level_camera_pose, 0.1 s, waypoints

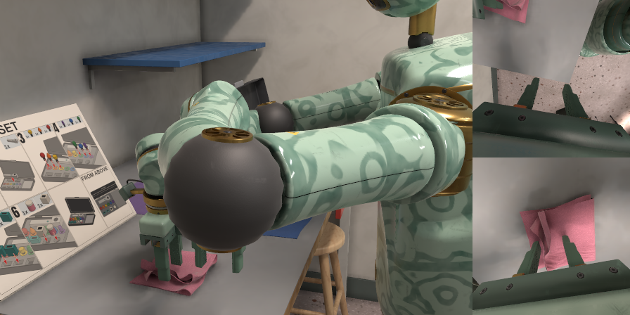R -124 443 844, 2 99 10, 32 -11 94, 41. L -28 338 663, 0 100 0, 95 0 -32, 45. Base. Camera 469, 0 27 96, 100 1 0
R469611461502599510532489594041 L493585416500600500595500468045 B500500500

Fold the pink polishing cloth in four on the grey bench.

R468611459500600505532496595058 L493585416499600499595500468045
